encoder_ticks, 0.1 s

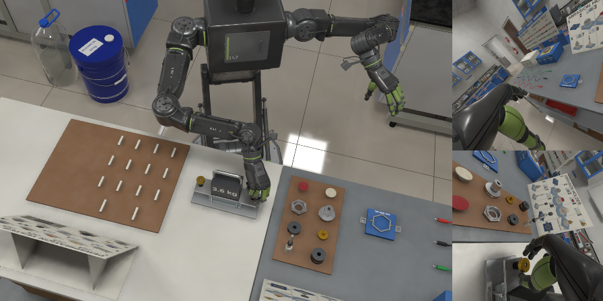R joints 79 19 -81 85 45 -74 37, 597 -40 100, 11 -25 -96, 90 43 -1, 35, tips 15 22 124, 24 72 125, 6 72 125, -10 40 66, -22 39 60. L joints 13 83 16 134 55 -96 63, 400 421 270, 22 13 -97, -83 -49 -26, 96, tips 15 12 123, 21 -106 124, 4 -106 125, -13 -107 122, -28 -104 102. Torso joints 424. Base. Camera 1348 -259 1510, -55 9 -83, 13 99 2
2946,2269,1125,3015,2555,1205,2470,35,15,22,124,24,72,125,6,72,125,-10,40,66,-22,39,60,2190,2997,2226,3569,2672,957,2766,96,15,12,123,21,-106,124,4,-106,125,-13,-107,122,-28,-104,102,424,0,0,2048

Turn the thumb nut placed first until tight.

2946,2269,1125,3014,2555,1204,2472,34,15,24,124,24,69,125,6,69,125,-10,40,66,-22,39,60,2190,2997,2226,3569,2672,957,2766,96,15,12,123,21,-106,124,4,-106,125,-13,-107,122,-28,-104,102,424,0,0,2048
